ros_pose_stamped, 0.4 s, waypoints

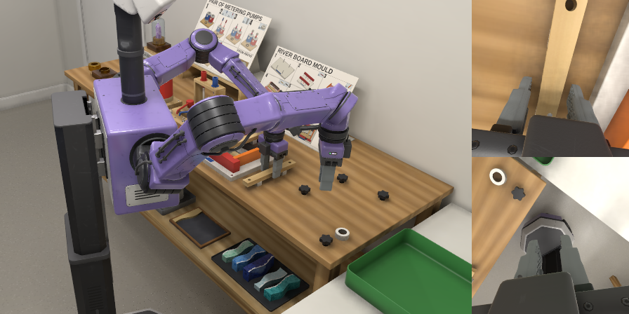R 455 -331 262, 0 0 -100, -39 -92 0, 26. L 497 86 34, 0 0 -100, -35 94 1, 46. Base. Camera -120 -1261 958, 29 81 -51, 95 -32 4
right_pose: {position: {x: 0.4554, y: -0.3308, z: 0.2623}, orientation: {x: 0.980, y: -0.201, z: 0.000, w: 0.001}}
right_gripper: {position: 0.0262}
left_pose: {position: {x: 0.4967, y: 0.0857, z: 0.0342}, orientation: {x: 0.180, y: -0.984, z: -0.003, w: 0.000}}
left_gripper: {position: 0.0461}
base: {forward: 0.0000, left: 0.0000, turn_left: 0.000}

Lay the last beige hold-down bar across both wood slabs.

right_pose: {position: {x: 0.4554, y: -0.3307, z: 0.2623}, orientation: {x: 0.980, y: -0.201, z: -0.001, w: 0.001}}
left_pose: {position: {x: 0.4966, y: 0.0863, z: 0.0259}, orientation: {x: 0.181, y: -0.984, z: -0.002, w: -0.001}}
base: {forward: -0.0001, left: 0.0000, turn_left: 0.000}
